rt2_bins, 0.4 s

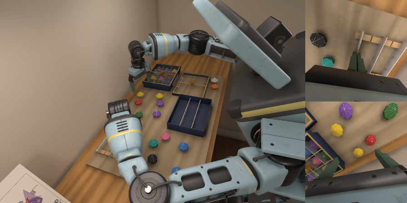R 659 -129 94, 0 0 -100, 33 94 0, 110. L 560 220 42, 0 0 -100, 100 1 0, 1. Base. Camera 231 609 693, 34 -68 -65, -92 -38 -9

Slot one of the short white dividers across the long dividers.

0 128 128 128 128 128 128 0 113 110 164 126 127 158 255 128 128 128
